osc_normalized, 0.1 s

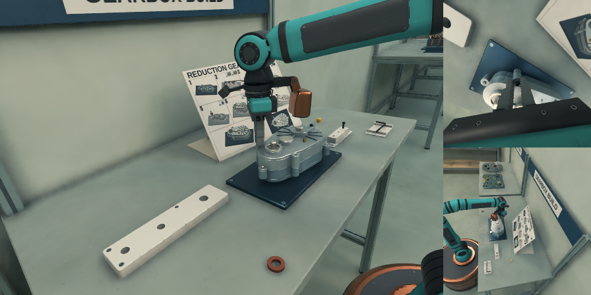R 537 106 100, 0 -1 -100, 67 -75 0, 15. Camera 181 633 382, 62 -66 -42, -75 -65 -8

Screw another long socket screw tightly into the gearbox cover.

[0.000, 0.000, 0.000, 0.006, -0.001, 0.048, 0.57]
